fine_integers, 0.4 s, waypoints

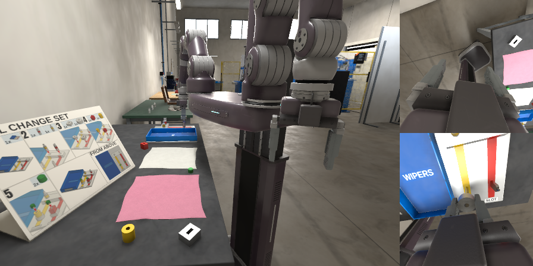R -44 -609 950, 1 -1 -100, -42 -91 0, 39. L 140 372 1070, 1 1 -100, 64 -77 0, 94. Base. Camera 501 594 1236, -47 -83 -29, -87 49 1
-4360,-60920,95028,30617,-6806,154,3929,13961,37205,107008,-29487,-10660,-154,9400,0,0,0

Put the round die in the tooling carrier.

-4489,-61049,94143,30549,-6791,25,2910,14007,37237,106990,-29493,-10663,-131,9400,-9,10,1
